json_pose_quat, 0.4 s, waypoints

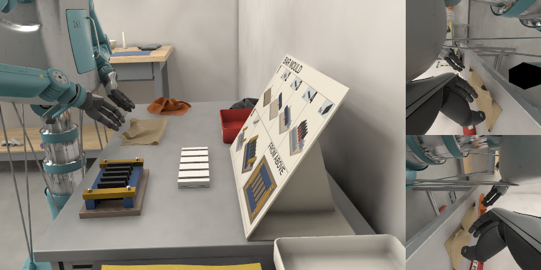R 243 -157 61, 70 0 -71, 3 100 2, 33, tips 15 23 124, 21 70 125, 4 71 125. L 246 57 60, 70 0 -71, -2 100 -2, 32, tips 15 -23 125, 21 -70 125, 4 -70 125. Base. Camera 501 -1175 383, 0 94 -34, 100 -1 -3
{"right": {"position": [0.243, -0.157, 0.061], "rotation": [0.380, 0.019, 0.925, 0.006], "gripper": 0.033, "thumb": [0.015, 0.023, 0.124], "index": [0.021, 0.070, 0.125], "middle": [0.004, 0.071, 0.125]}, "left": {"position": [0.246, 0.057, 0.060], "rotation": [0.380, -0.016, 0.925, -0.006], "gripper": 0.032, "thumb": [0.015, -0.023, 0.125], "index": [0.021, -0.070, 0.125], "middle": [0.004, -0.070, 0.125]}, "base": [0.000, 0.000, 0.000]}

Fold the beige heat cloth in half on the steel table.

{"right": {"position": [0.267, -0.177, 0.016], "rotation": [0.275, 0.000, 0.961, 0.001], "thumb": [0.015, 0.022, 0.125], "middle": [0.004, 0.070, 0.125]}, "left": {"position": [0.268, 0.074, 0.015], "rotation": [0.273, -0.001, 0.962, -0.001], "thumb": [0.015, -0.023, 0.124]}}
